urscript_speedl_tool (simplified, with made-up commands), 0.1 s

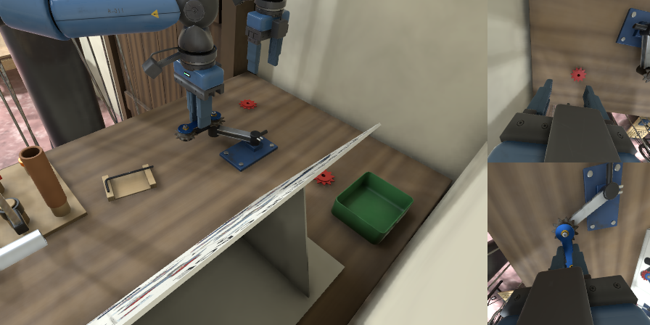R -68 379 540, 0 100 0, 70 0 -72, 17. L 71 340 736, 0 100 0, -73 0 -69, 62. Base. Camera 1276, 4 68 73, 100 -6 0

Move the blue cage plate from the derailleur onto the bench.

right: speedl(in_tool([0.001, -0.002, -0.034, 0.00, 0.00, 0.00]), a=5)
right: rq_move(255)
left: speedl(in_tool([0.000, 0.000, 0.000, 0.00, 0.00, 0.00]), a=5)
left: rq_move(86)
set_base([0.000, 0.000, 0.00])
